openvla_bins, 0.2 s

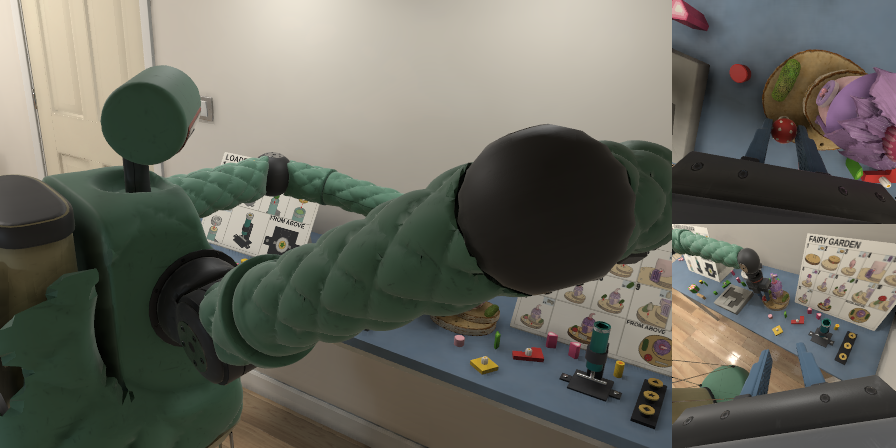R 426 50 1020, -10 39 92, 99 -3 12, 35. L 271 199 1550, -3 93 37, 92 17 -34, 33. Base. Camera 795, 2 -93 -36

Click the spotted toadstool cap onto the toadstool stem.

128 128 128 128 128 128 81 128 126 127 128 128 128 62 128 128 128
